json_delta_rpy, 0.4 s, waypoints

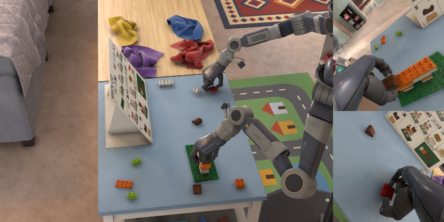R 554 -216 770, 0 0 -100, 68 73 0, 16, tips 17 24 107, 18 67 107, 6 44 70, -10 40 62, -21 40 56. L 451 281 853, 0 0 -100, -87 -49 0, 43, tips 15 -18 124, 23 -75 125, 7 -76 125, -10 -41 64, -21 -39 59. Base. Camera 182 1436 2138, 26 -70 -66, -94 -33 -1

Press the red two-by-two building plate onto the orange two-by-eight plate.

{"right": {"position": {"x": -12.6, "y": 81.5, "z": 31.7}, "rotation": {"roll": 0.1, "pitch": 0.1, "yaw": -3.5}, "grip": 0.01, "thumb": {"thumb_x": 0.4, "thumb_y": 9.4, "thumb_z": -3.7}, "index": {"index_x": 1.9, "index_y": -10.2, "index_z": -4.3}, "middle": {"middle_x": 0.1, "middle_y": 0.0, "middle_z": -4.4}, "ring": {"ring_x": 0.0, "ring_y": 0.4, "ring_z": -4.2}, "little": {"little_x": -0.1, "little_y": 0.0, "little_z": -2.3}}, "left": {"position": {"x": -0.7, "y": 1.2, "z": 7.4}, "thumb": {"thumb_x": 0.2, "thumb_y": -0.1, "thumb_z": 0.0}, "index": {"index_x": -0.1, "index_y": 0.1, "index_z": -0.1}, "middle": {"middle_x": 0.0, "middle_y": 0.1, "middle_z": 0.0}, "ring": {"ring_x": -0.1, "ring_y": 0.2, "ring_z": 1.7}, "little": {"little_x": -0.1, "little_y": 0.1, "little_z": 0.5}}, "base": {"forward": 0.1, "left": 0.1, "turn_left": 0.0}}
